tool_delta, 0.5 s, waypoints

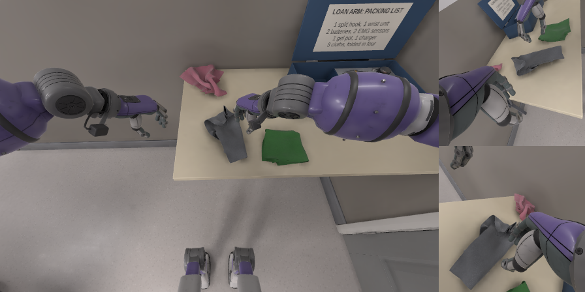R 80 427 328, 0 100 1, -48 -1 88, 40, tips 15 19 125, 21 74 126, 4 74 125, -12 74 122. L -196 407 296, 1 100 0, -70 0 -71, 41, tips 15 -19 124, 21 -75 126, 4 -75 125, -12 -75 122. Base. Head 0 60. Camera 1290, 0 87 50, 100 0 0

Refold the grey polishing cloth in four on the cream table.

R498475499500500517501t500500500i500500500m500501500r500500500 L500500500500500500499t500500500i500500500m500500500r500500500
